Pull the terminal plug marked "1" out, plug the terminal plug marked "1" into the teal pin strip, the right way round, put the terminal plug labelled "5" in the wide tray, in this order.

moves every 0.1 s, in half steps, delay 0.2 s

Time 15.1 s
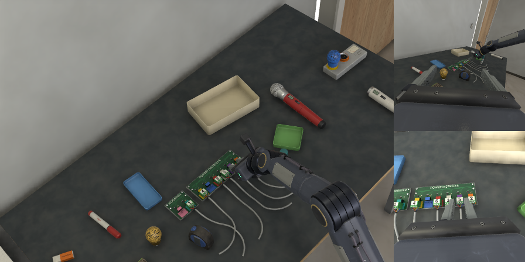C552 R496875502453573549572500569024e554790413 L442834389521509597598494480110e471767307

R496518506
R498510502
hold
hold
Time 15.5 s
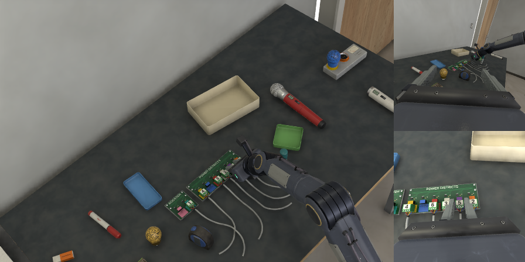C552 R494880504453573549572500569024e552795416 L442834389521509597598494480110e471767307

hold
R502498500500500500486
hold
hold
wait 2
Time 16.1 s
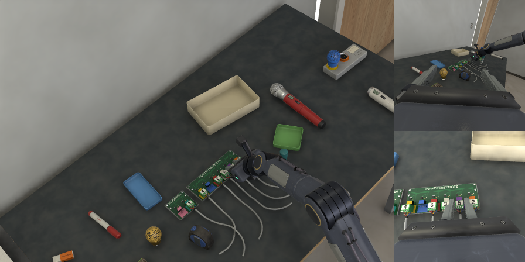C552 R494880504453573549572500569020e552795416 L442834389521509597598494480110e471767307

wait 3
R502490498
R502482498
R502472498
R502458496
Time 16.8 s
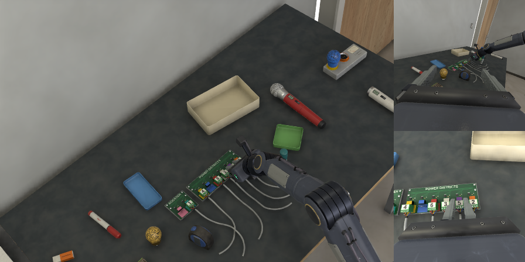C552 R494880504453574548572500569019e551795416 L442835389521509597598494480110e471767307

R504436494
R508430490
R513424487
R517420485
